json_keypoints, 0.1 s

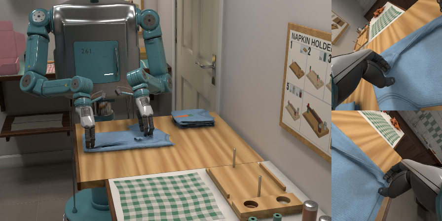R 516 -23 28, -5 -1 -100, 99 12 -5, 29, tips 15 25 124, 21 69 125, 4 68 125. L 428 189 28, -4 -2 -100, -93 -36 5, 28, tips 15 -25 124, 21 -68 125, 4 -69 125. Base. Camera 2045 106 684, -94 10 -33, 11 99 -1
{"right": {"points": [521.2, -21.5, 147.4, 491.5, -25.6, 28.7, 539.6, -19.6, 26.4], "thumb": [15.4, 25.0, 124.2], "index": [21.1, 68.7, 125.2], "middle": [3.9, 68.5, 125.2]}, "left": {"points": [432.9, 191.7, 147.7, 405.2, 180.8, 28.9, 450.3, 198.1, 26.6], "thumb": [15.2, -25.1, 123.9], "index": [20.8, -68.2, 125.4], "middle": [4.3, -68.6, 125.3]}, "base": [0.0, 0.0, 0.000]}

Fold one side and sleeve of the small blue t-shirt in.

{"right": {"points": [528.3, -20.7, 147.4, 498.4, -24.9, 28.7, 546.7, -18.8, 26.4], "thumb": [15.4, 25.1, 124.2], "index": [21.1, 68.8, 125.0], "middle": [3.9, 68.4, 125.2]}, "left": {"points": [428.3, 189.0, 146.6, 400.4, 178.1, 27.9, 445.7, 195.6, 25.6], "thumb": [15.1, -25.2, 123.9], "index": [21.2, -69.0, 125.1], "middle": [4.2, -69.0, 125.2]}, "base": [-0.1, -0.1, 0.000]}
